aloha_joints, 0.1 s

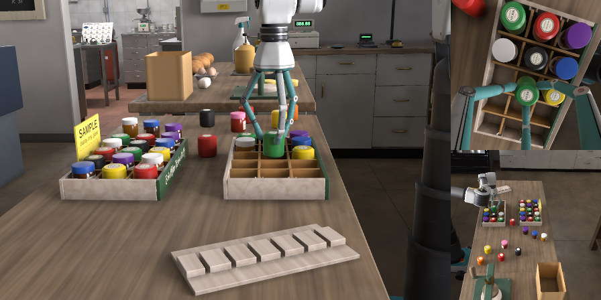R joints 80 7 -102 110 75 -82 -66, 408 146 84, 1 0 -100, -99 15 -1, 40, tips 0 -26 199, 24 14 199, -22 13 199. Torso joints 460. Base. Camera 332 1199 351, 16 -95 -27, -99 -16 -3
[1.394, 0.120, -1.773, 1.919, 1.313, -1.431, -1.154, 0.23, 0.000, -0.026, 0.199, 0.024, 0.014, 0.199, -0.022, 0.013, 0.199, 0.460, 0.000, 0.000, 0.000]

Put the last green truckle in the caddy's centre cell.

[1.350, 0.117, -1.816, 1.894, 1.249, -1.392, -1.158, 0.15, 0.000, -0.018, 0.198, 0.013, 0.008, 0.196, -0.011, 0.007, 0.196, 0.460, 0.000, 0.000, 0.000]
